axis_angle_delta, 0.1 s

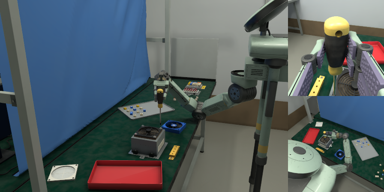R 623 209 276, -23 96 -16, 97 24 0, 31. Base. Camera 257 1463 712, 32 -89 -31, -94 -33 -2

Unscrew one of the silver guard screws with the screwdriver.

position: 0.0 0.0 -0.1; rotation: 0.55 0.81 0.21 0.2; gripper: 0.0
base: 0.0 0.0 0.0
